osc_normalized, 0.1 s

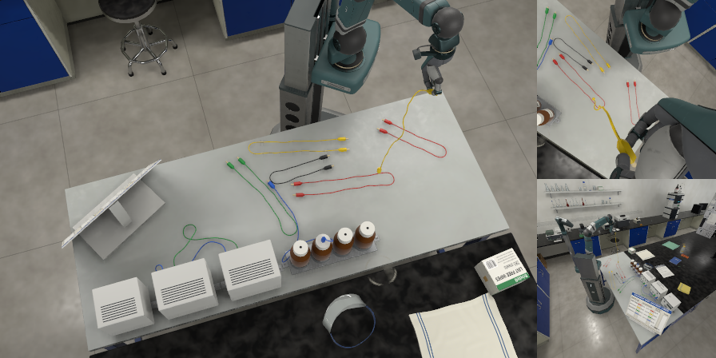R 380 -296 582, 42 -59 -69, -33 60 -73, 3, tips 18 34 107, 18 58 108, 6 45 62. Base. Camera 297 -1255 1943, -17 37 -91, 93 37 -3

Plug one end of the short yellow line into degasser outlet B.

[0.000, 0.000, 0.000, 0.000, 0.000, 0.000, 1.00, 0.000, 0.000, 0.000, 0.000, 0.000, 0.000, 0.000, 0.000, 0.000, 0.000, 0.000, 0.000]
